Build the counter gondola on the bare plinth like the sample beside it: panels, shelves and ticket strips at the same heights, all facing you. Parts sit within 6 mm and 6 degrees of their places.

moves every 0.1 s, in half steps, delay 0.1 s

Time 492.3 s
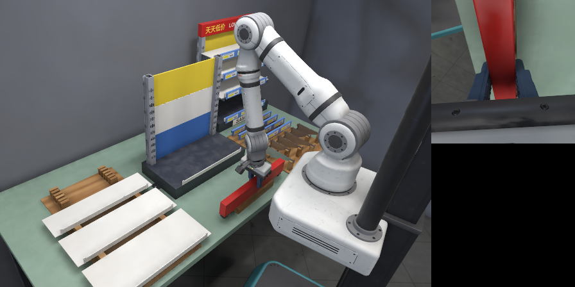C535 R558720499514598515426501567028e536570502

R476436542512514511500
R467424564520522514500
R464414582527532518500
R464406588530542521500
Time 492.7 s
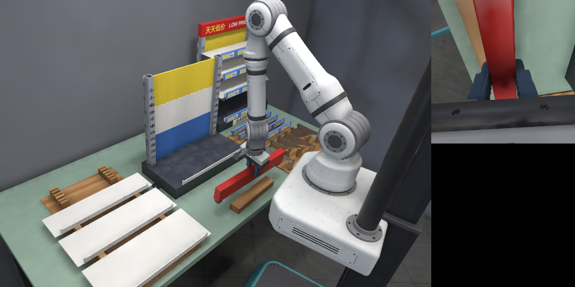C535 R553707509509597524435488575028e546555497

R470402586531552523500
R476402578532556525500
R484402565532562525500
R488404553530566526500
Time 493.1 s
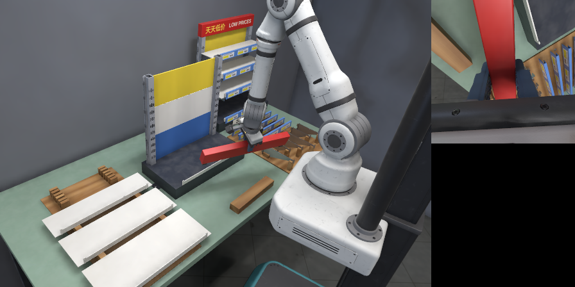C535 R547688526506591542469462587028e557542487

R491406541526568527500
R491408530520570529500
R489412518517570530500
R486416509515570533500
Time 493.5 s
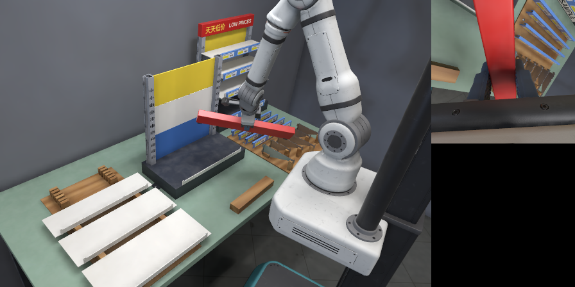C535 R545669534513584552521446582028e566533476

R482422502511570532500
R476426498507570533500
R468432492501570535500
R463436489500572536500
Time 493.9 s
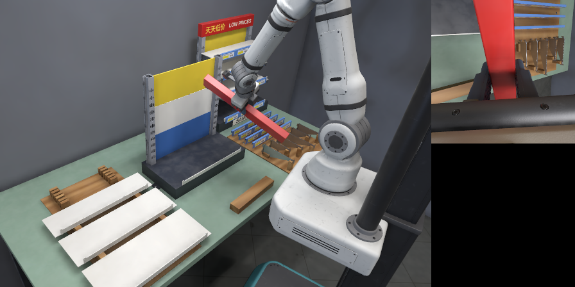C535 R541654534519584551568451555028e572528468

R458440489494572534500
R452444489490572533500
R444444490487570530500
R440446491482570527500
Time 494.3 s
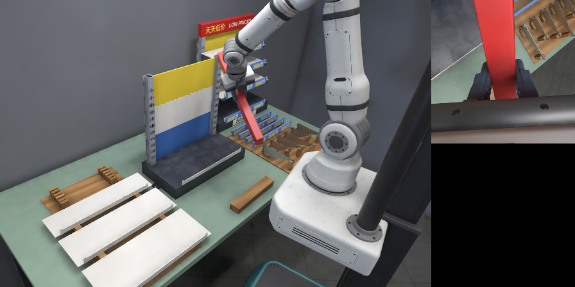C535 R532642532521591536595473514028e574527466

R432446493477570525500
R427446497472570522500
R418442500467568522500
R409440506465562520500
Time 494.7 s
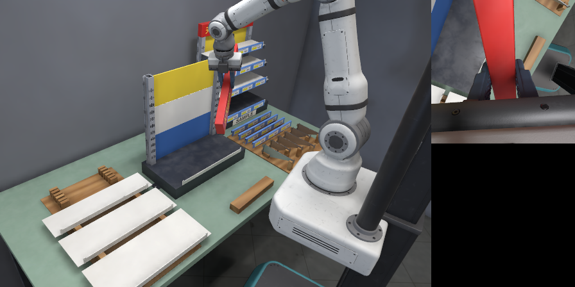C535 R518631531517598511594487469028e570530471

R403436518465554520500
R398436535468546519500
R400440561477536520500
R407446580486526520500
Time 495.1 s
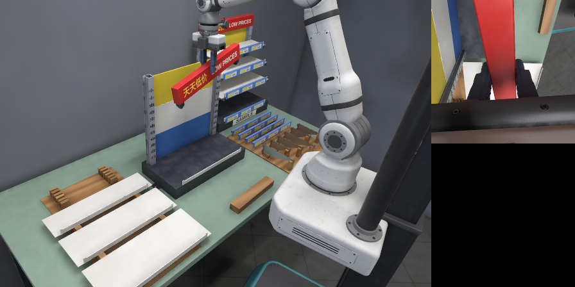C535 R498618536502599484578489439028e561538484

R421460590498516518500
R437474587505510515500
R460486569508506512500
R477492546507504508500
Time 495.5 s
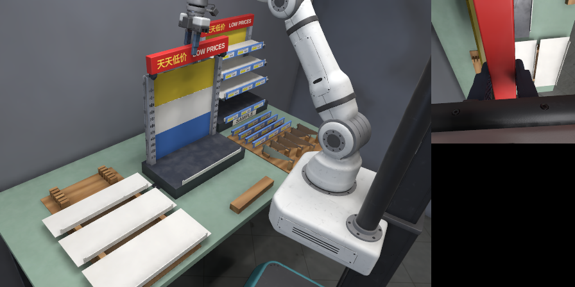C535 R483610553488598482572496431028e553549496

R491496522
hold
R501500502
hold
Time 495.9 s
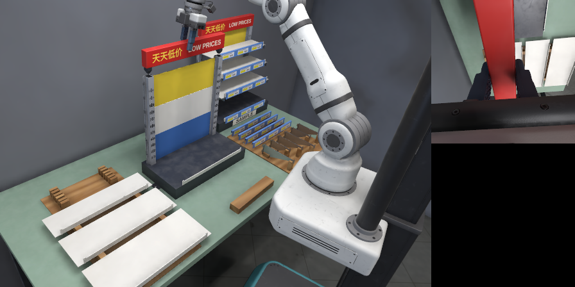C535 R481610557486598485571500430028e552551497

hold
hold
R502502499
R502504499
R502508499
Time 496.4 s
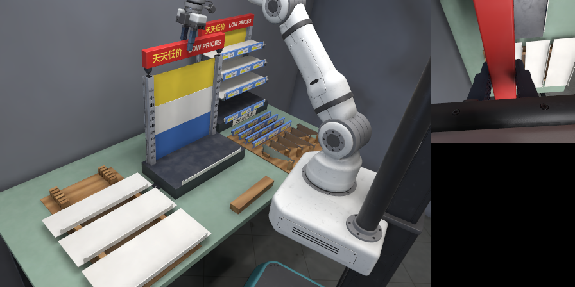C535 R481611557486598485571500430028e552551497

R502514499
R502522499
R500528500
R500530500
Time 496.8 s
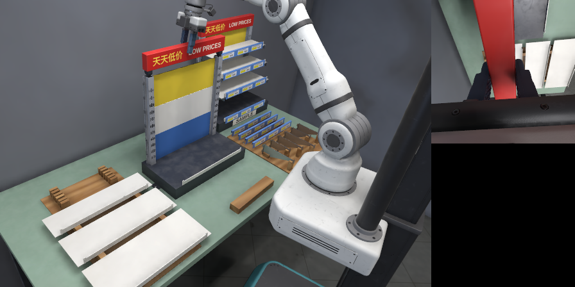C535 R481614557486598485571500430028e552551497

R500524500
R502516499
hold
hold
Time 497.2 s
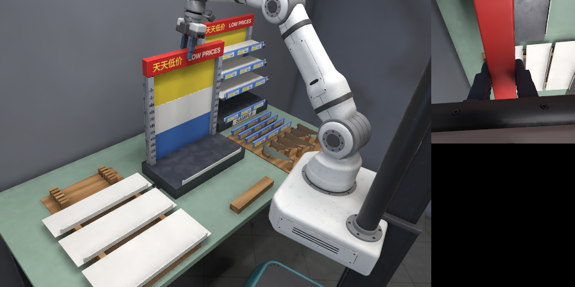C535 R481619557486598485572500430028e552551497

hold
R500500500500500500521
R500502500
hold
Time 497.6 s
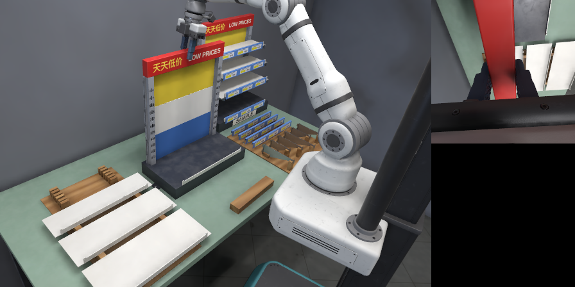C535 R481619557486598485572500430028e552551497

hold
hold
hold
hold
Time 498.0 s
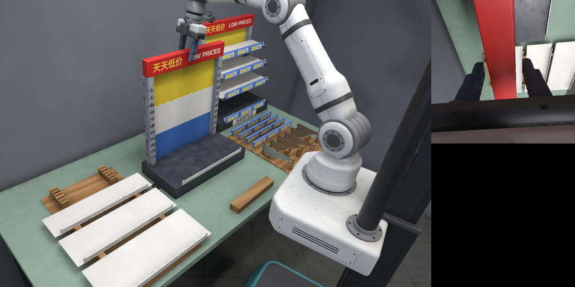C535 R481619557486598485572500430049e552551497

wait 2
R500490500
R500478500
R504462501
R515452499500500500483
R539448502
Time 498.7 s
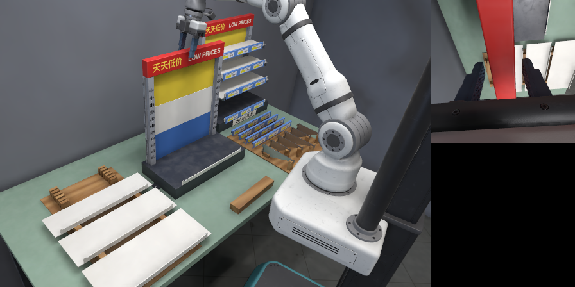C535 R482614557486598485572500430049e553550497

R564454502
R594474502
R613500504
R621532508
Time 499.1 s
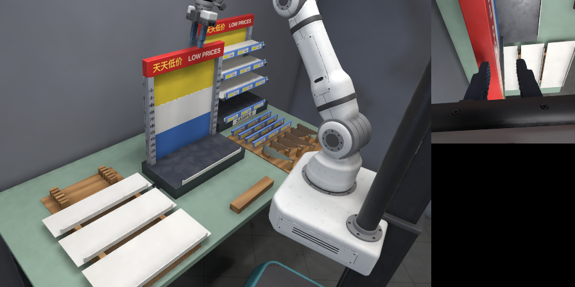C535 R496607558485598485571500430032e564541492

R618560513
R606586521497500499500
R594600527
R584610535
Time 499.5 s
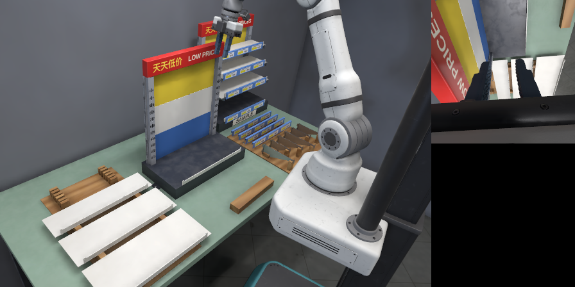C535 R519620561485598484571499430032e573538493

R578612537
R570606538
R559594537
R544570529
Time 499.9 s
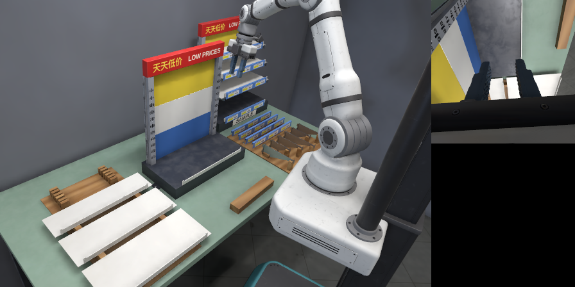C535 R534642568485598484571499430032e576543502

R529546518
R514520510
hold
hold
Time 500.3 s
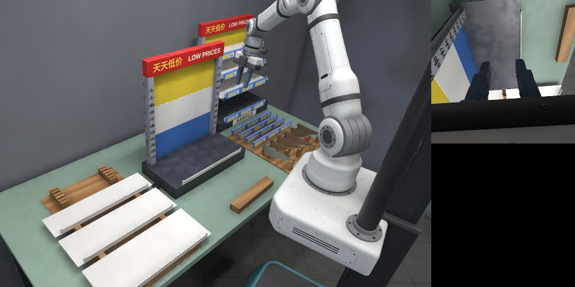C535 R539650571486598484572499430032e577545505

R499500498
hold
R500502500
R500512500e500514500
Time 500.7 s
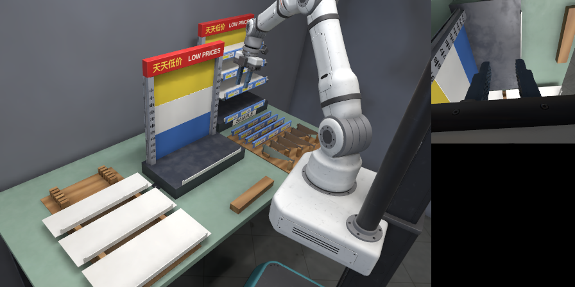C535 R539650571486598484572499430032e577545505

R500528500e500530500
R500544500e500544500
R500554500e499548503
R500554500e499548503
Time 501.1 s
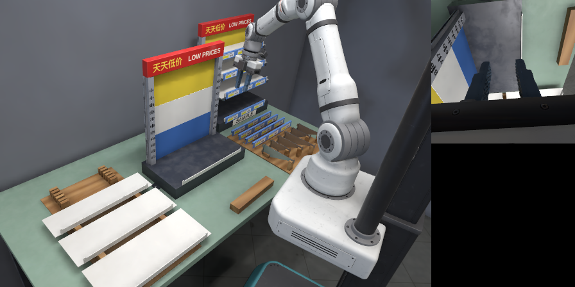C535 R539657571486598484571499430032e577553506

R500548500e501546502
R500544500e500544500
R502544499e500544500
R502542499e502544499
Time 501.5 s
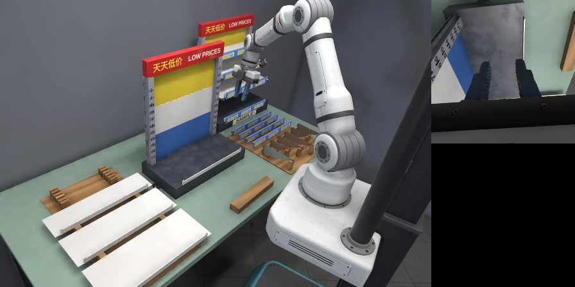C535 R539667571486598484571499430032e576562506

R500542500e500544500
R500542500e500544500
R500542500e500544500
R500534500e501542496
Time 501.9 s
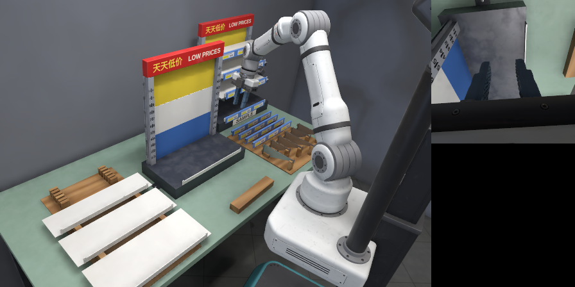C535 R539676571486598484571499430032e577571506

R500520500e503530495
hold
hold
hold
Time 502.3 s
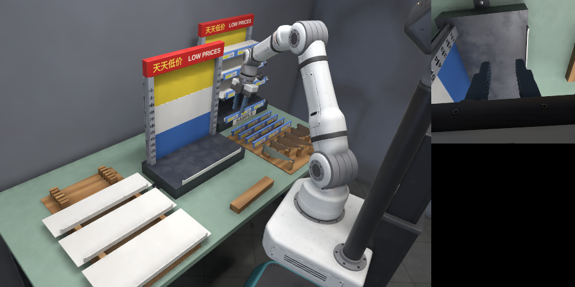C535 R539679571486598484571499430032e577575505

hold
hold
R511510507
R522520516
R543536532
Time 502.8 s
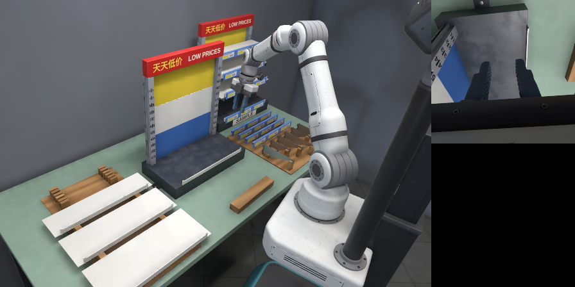C535 R540681572486598484571499430032e577576507

R559550543498498501500
R574562551
R583570556499498503500
R585572558
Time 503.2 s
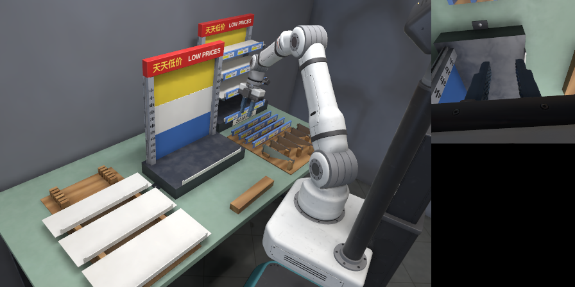C535 R553691581485597483572498431032e582584517

R587574557
R586574555500500500500
R586574553501502502500
R580570549
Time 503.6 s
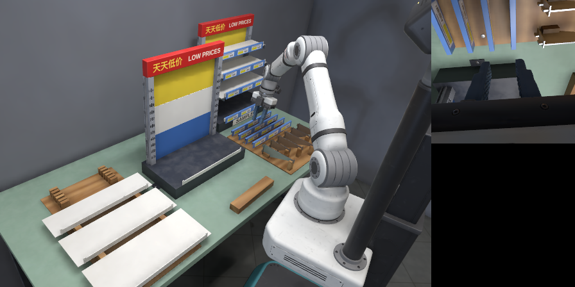C535 R570706592484597482572499431032e591596528

R569562542
R551548531
R534532520
R518514509
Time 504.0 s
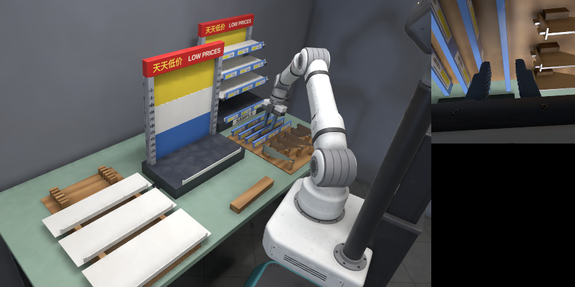C535 R583718599483597482572500430032e597606534

R508504504500502500500
R500500500
hold
hold
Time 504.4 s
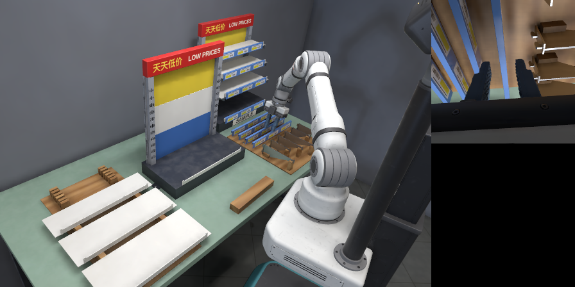C535 R585719600483597482571500430032e597607535

hold
hold
R498500501
hold
hold
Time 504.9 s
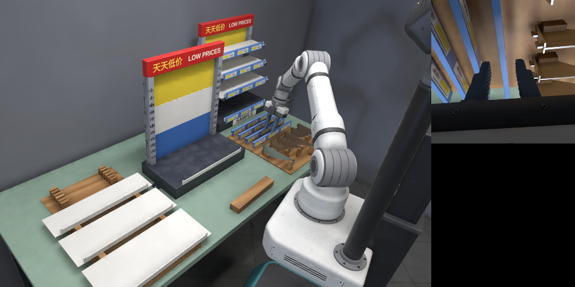C535 R584719600483597482571500430032e597607535

hold
R505506503501500497500
R510514509503500497500
R517526518507498496500
R523534524508498493500
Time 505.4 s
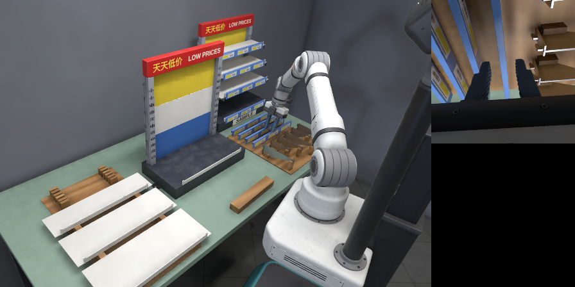C535 R586721601485597484571500430032e597609536

R523536524508500493500
R523532524506500494500
R517524518504500494500
R512516511505500496468
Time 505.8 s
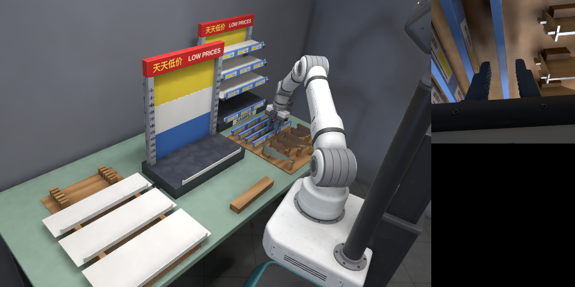C535 R590728606489599488572500431032e598614538

R504508505
hold
hold
hold
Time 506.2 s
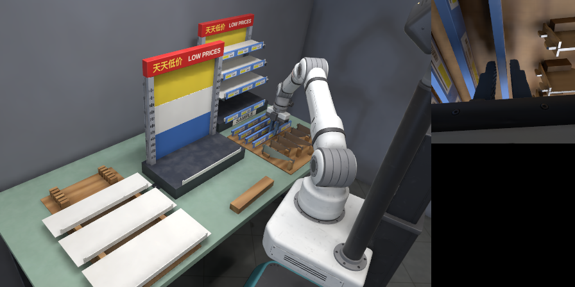C535 R591729607490599490572500430010e598615538

hold
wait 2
R500492500
R500484500
R499470498
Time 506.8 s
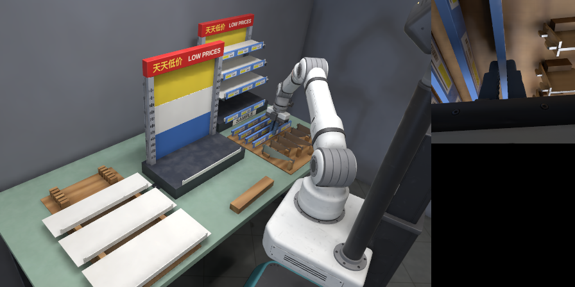C535 R591729607490599490572500430009e598614538

R496458493
R485442482
R474428467
R458420445
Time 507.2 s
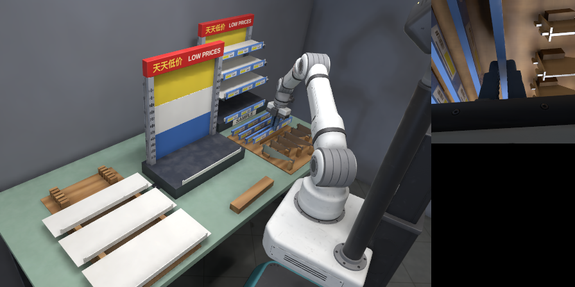C535 R589719605490599490572500430009e597604533

R445422426
R431434409
R424446399
R415464394
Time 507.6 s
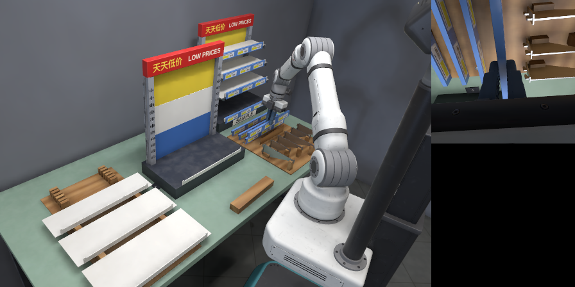C535 R577705589490599491572500430009e590586520

R412478390
R408494392
R406502392
R405510393
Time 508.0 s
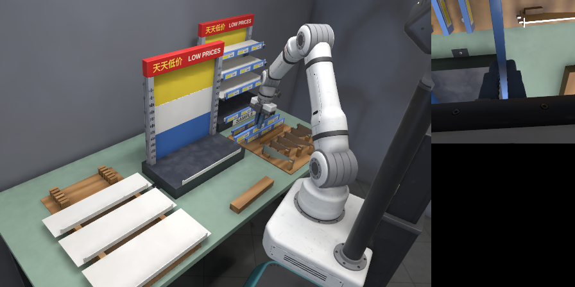C535 R559701568491599491572500430009e581576508

R405514395
R404520397
R404522397
R403526400
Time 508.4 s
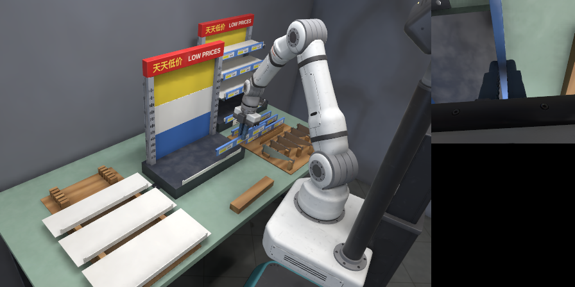C535 R540704547491599490572500430009e570573499

R404528404
R414528415
R428526430
R450520452
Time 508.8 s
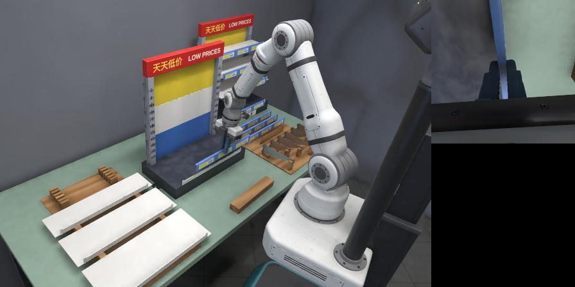C535 R521710529491599491572500430009e559574493

R468512473500500500500
R485504488
hold
R500500500
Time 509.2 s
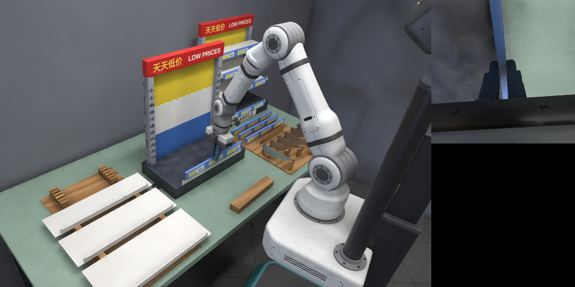C535 R516712523491599491572500430009e556575492

hold
hold
R500504500
R500508500
R500514500
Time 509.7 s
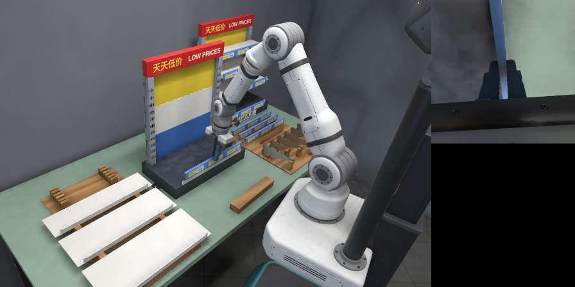C535 R516713523491599490572500430009e555575492

R499518503498500501500
R497520503
R496518506
R497518503
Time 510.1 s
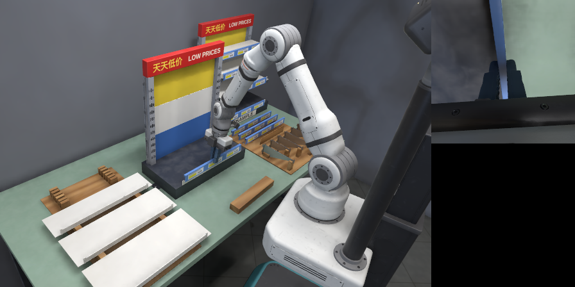C535 R515716524491599489572499430009e553578495

R497520503
R499522503
R500522500
R500518500
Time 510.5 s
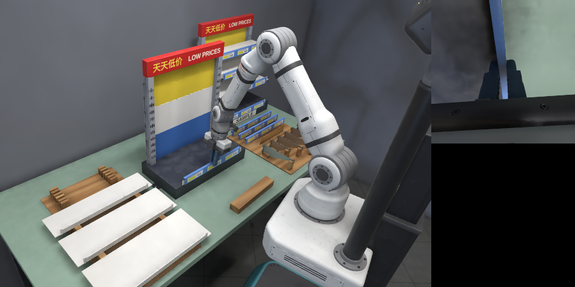C535 R515721524491599489572499430009e551581497

R500512500
R500506500
hold
hold
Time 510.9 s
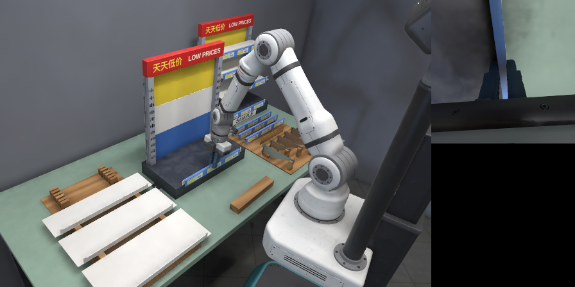C535 R515722524491599490572500430009e551582498

R500504500500500500521
hold
hold
hold
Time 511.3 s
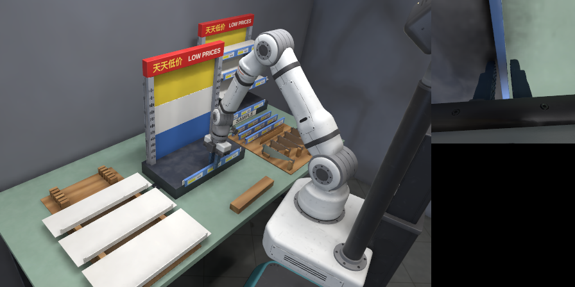C535 R515723524491599490572499430027e551582498

R502498499500502500500
hold
hold
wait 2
R500490500
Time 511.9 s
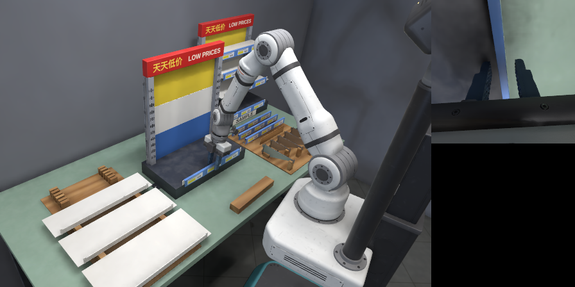C535 R515723524491599490571499430030e551582498

R501480502
R505464509502504499500
R513452521503512501505
R531444540504526501500
